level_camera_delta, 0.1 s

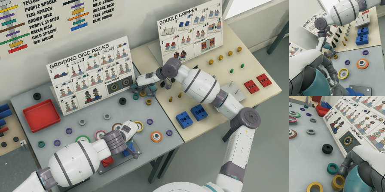R 177 1677 932, -3 98 -18, -99 0 17, 26, tips 24 26 133, 25 90 135, 8 54 92. L 95 1527 610, 1 100 3, -41 3 -91, 4, tips 28 -41 133, 30 -74 135, 9 -56 79. Base. Camera 1676, 10 87 48, 99 -11 0

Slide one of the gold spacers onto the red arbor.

R500500500500500500501t500500500i500500500m500500500 L501501499500500500496t502484493i500516491m500500500
